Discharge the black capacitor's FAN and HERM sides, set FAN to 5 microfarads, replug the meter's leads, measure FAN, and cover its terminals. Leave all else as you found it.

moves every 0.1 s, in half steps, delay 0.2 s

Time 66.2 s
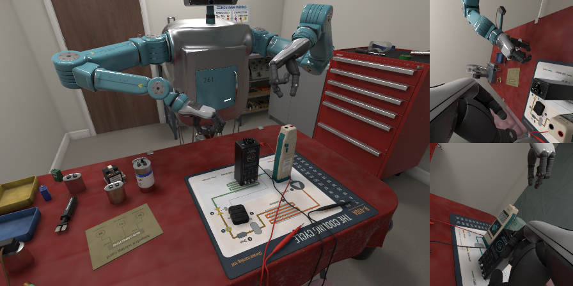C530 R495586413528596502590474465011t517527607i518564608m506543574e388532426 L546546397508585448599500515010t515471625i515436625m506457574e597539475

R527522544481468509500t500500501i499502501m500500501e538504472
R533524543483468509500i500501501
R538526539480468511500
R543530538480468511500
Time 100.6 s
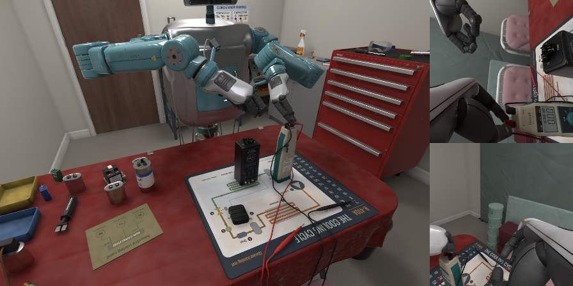C530 R520553378546582535563498422009t518530606i518564608m506544574e416523409 L553567397550581470533515593000t512462623i516443625m507455563e592553476

L502524501502500501500
L502522501504500501500t506474489i505526487
L502516499509500498500
L501508496515500498500
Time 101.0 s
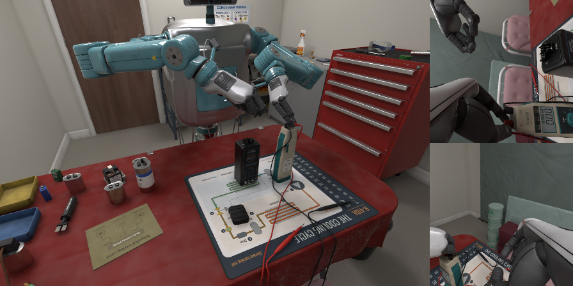C530 R520553379546582535563498422009t518530606i518564608m506544574e416523409 L553568397550581468533516593000t512462623i516443625m507455563e592554477

L499502498516500496500
L499498498511500497500
L500500500507500498500
L500500500
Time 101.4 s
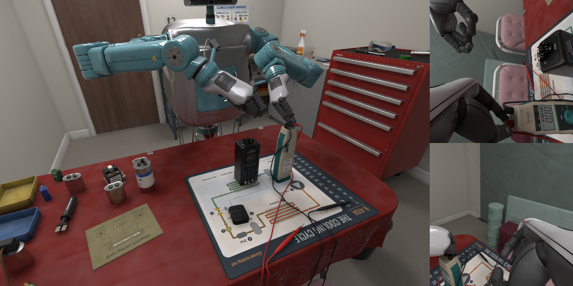C530 R520553378546582535563498422009t518530606i518564608m506544574e416523409 L553568396551582476533508594000t513463623i516443625m507455563e590551474

hold
hold
Lt502486495i502514495
Lt499500500i500501500
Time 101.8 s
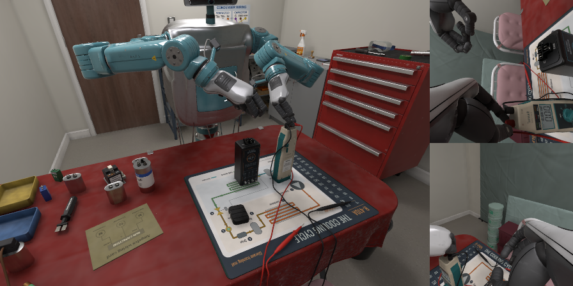C530 R520553378546582535563498422009t518530606i518564608m506544574e416523409 L553568397552582477533506594000t513463624i517443625m507455563e590551474

Lt500501500i500499500
Lt500501500i500499500
Lt500501500i500498500
Lt500502500i500497500
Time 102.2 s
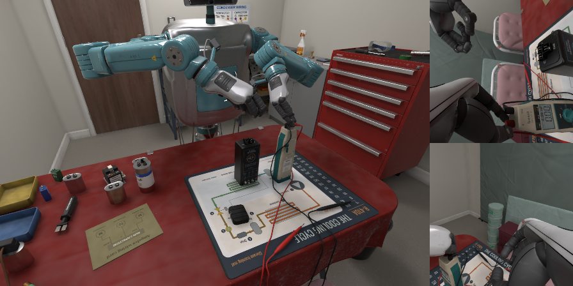C530 R520553378546582535563498422009t518530606i518564608m506544574e416523409 L553568397552582477533506594002t513465624i516442625m507455563e590551474

Lt501509500i499490500m500500503
Lt502515500i499483499m500500505
Lt502518500i499480499m500503506
Lt501518500i499482500m500501507
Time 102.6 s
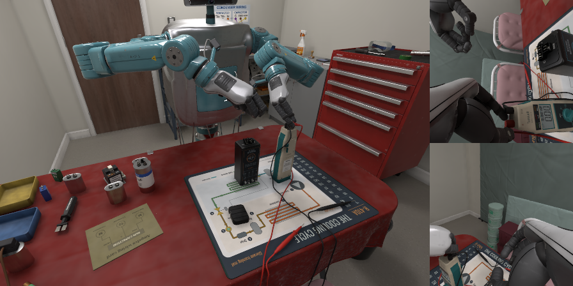C530 R520553378546582535563498422009t518530606i518564608m506544574e416523409 L553568397552582477533506594010t513470624i516436625m507455564e590551474

Li500490500m500500506
hold
Li500499500
Lm500500501
